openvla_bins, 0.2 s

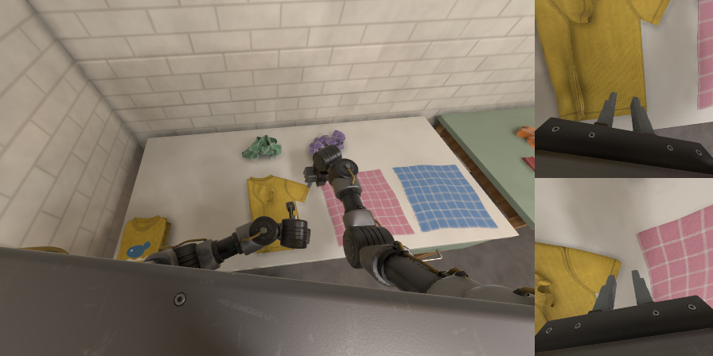R 201 28 862, -1 47 88, 99 -9 6, 28. L 87 206 739, 7 27 96, 98 16 -12, 26. Base. Head 6 57. Camera 1598, 0 -54 -84

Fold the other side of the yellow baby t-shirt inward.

117 129 142 124 128 128 66 147 143 136 126 129 135 59 128 128 128 128 128
